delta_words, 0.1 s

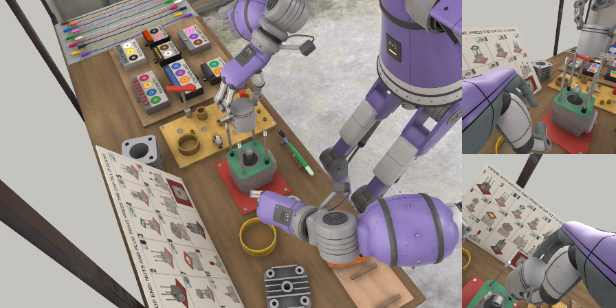R -45 608 581, -12 99 -6, -87 -13 -47, 48, tips 16 13 124, 24 75 125, 6 76 125, -10 43 56. L 20 737 418, 2 78 63, 97 14 -21, 16, tips 17 -25 107, 17 -69 107, 6 -44 74, -10 -41 66. Base. Camera 891, -9 80 59, 99 11 0

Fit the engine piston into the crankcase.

R right 4 down 43 near 5 cw 2 tipright 1 close 15t502523496i498489498m500489497r500500500 L up 1 tipaway 0 open 1t500500500i500500500m500500499r499500501 B500500500
